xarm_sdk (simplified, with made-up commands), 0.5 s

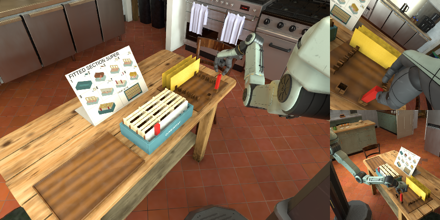R 742 -233 166, 2 2 -100, 88 47 3, 14, tips 19 33 148, 21 79 150, 8 52 90, -13 48 79. Base. Camera -170 447 871, 68 -25 -69, -32 -95 2
arm.set_servo_cartesian([742.2, -233.4, 166.4, 178.2, -0.6, 118.2])
arm.set_gripper_position(100)
arm.move_thumb(19.4, 33.2, 148.5)
arm.move_index(20.6, 79.5, 150.4)
arm.move_middle(7.9, 52.2, 89.7)
arm.move_ring(-13.3, 48.3, 79.4)
base.move(0.0, 0.0, 0.0)

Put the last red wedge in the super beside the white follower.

arm.set_servo_cartesian([741.6, -233.3, 157.6, 178.0, -0.2, 117.8])
arm.move_thumb(19.5, 32.9, 148.5)
arm.move_index(20.4, 79.6, 150.4)
arm.move_middle(7.8, 52.2, 89.0)
arm.move_ring(-13.3, 48.3, 78.6)
